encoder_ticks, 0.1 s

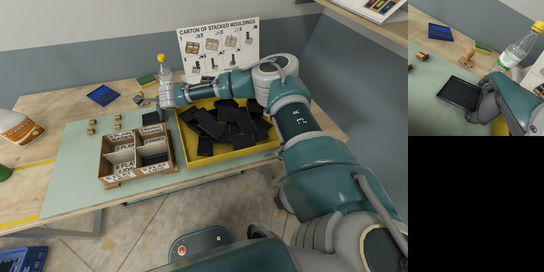R joints 87 20 -111 82 50 -44 90, 649 45 30, 1 23 -97, 100 1 1, 43, tips 15 8 124, 14 87 125, 6 45 62, -10 43 56, -22 42 51. Torso joints 647. Base. Camera 123 -21 577, 54 -15 -83, -26 -97 0
3034,2278,779,2978,2616,1544,3069,43,15,8,124,14,87,125,6,45,62,-10,43,56,-22,42,51,647,0,0,2048

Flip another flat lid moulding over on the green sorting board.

3033,2277,779,2977,2615,1543,3069,39,15,8,124,14,87,125,6,44,63,-10,43,56,-21,41,51,647,0,0,2048
